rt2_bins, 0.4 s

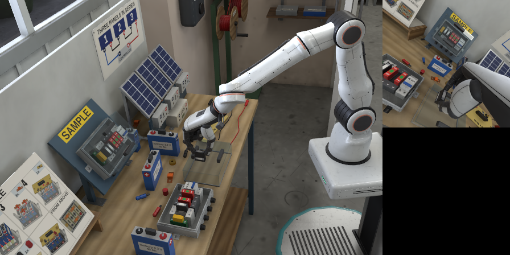R 649 8 148, -1 -1 -100, 92 -38 0, 19, tips 21 38 177, 22 93 178, 9 64 89, -14 60 80, -31 59 72. Base. Camera 660 1188 1102, 1 -81 -58, -99 5 -9

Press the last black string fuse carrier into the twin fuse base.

0 157 198 136 128 128 128 247 128 128 128 128 128 128 128 128 128 128 128 128 128 128 128 128 128 128
